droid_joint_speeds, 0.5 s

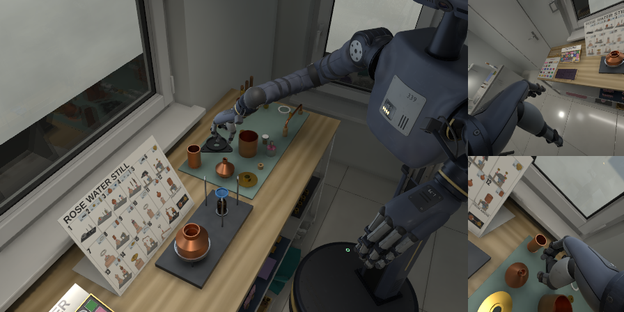R joints -1 48 -9 113 15 -80 64, 465 -413 170, 0 0 -100, 77 -64 0, 24, tips 15 27 124, 23 66 125, 6 67 126, -10 40 66, -22 39 60. L joints 50 78 -10 128 83 -99 40, 410 351 521, 0 0 -100, -100 0 0, 96, tips 15 12 123, 21 -106 124, 4 -106 125, -13 -107 122, -28 -104 102. Torso joints 799. Base. Camera 810 645 1077, -26 -70 -66, -94 33 2

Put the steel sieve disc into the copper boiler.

[-0.13, -0.04, 0.26, -0.15, -0.12, -0.20, 0.33, 0.74, 0.000, 0.000, 0.000, 0.000, 0.000, 0.000, 0.000, 0.000, 0.000, 0.000, 0.000, 0.000, 0.000, 0.000, 0.000, 0.00, 0.00, 0.00, 0.00, 0.00, 0.00, 0.00, 0.00, 0.000, 0.000, 0.000, 0.000, 0.000, 0.000, 0.000, 0.000, 0.000, 0.000, 0.000, 0.000, 0.000, 0.000, 0.000, 0.000, 0.000, 0.000, 0.000]
